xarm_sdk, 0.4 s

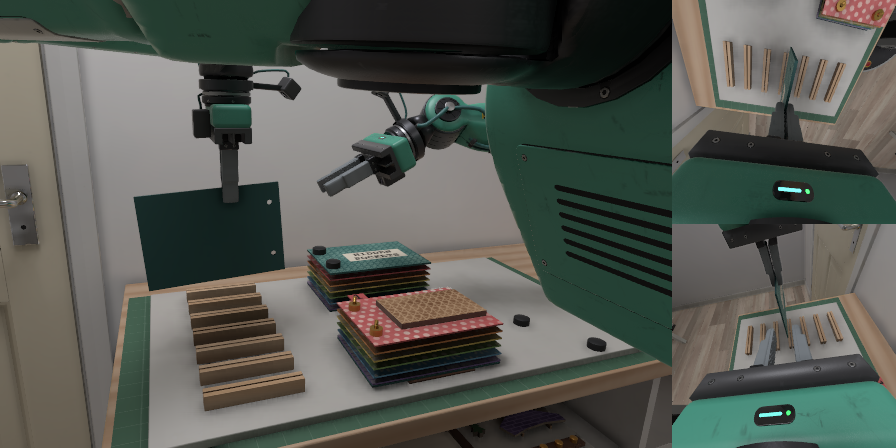R 559 119 1080, -1 89 -45, 100 0 -1, 24. L 553 268 1077, 1 0 -100, -100 1 -1, 2. Base. Camera -116 355 1211, 91 -33 -26, -34 -94 2
right.set_servo_cartesian([559.0, 118.9, 1080.2, -178.4, -63.2, 88.8])
right.set_gripper_position(185)
left.set_servo_cartesian([553.4, 268.3, 1076.7, -179.5, 0.1, -90.5])
left.set_gripper_position(16)
base.move(0.0, 0.0, 0.0)

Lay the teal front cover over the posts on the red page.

right.set_servo_cartesian([559.0, 118.7, 1080.1, -178.3, -63.2, 88.7])
left.set_servo_cartesian([553.7, 270.3, 1079.5, -179.6, 0.0, -61.2])
left.set_gripper_position(0)
